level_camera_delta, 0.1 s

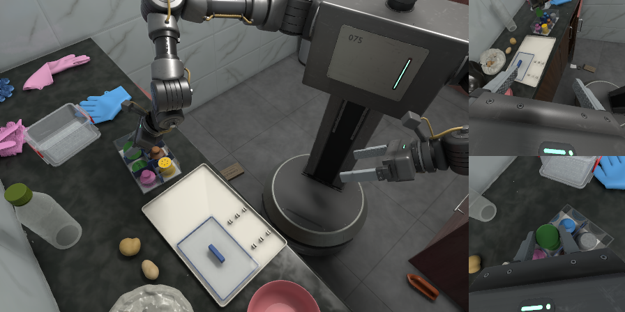R -314 733 562, -68 74 0, 0 0 100, 46. L 265 565 381, -77 59 24, 53 38 76, 110. Camera 848, 0 81 58, 100 0 0

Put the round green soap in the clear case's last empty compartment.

R500508501500500500495 L500500500
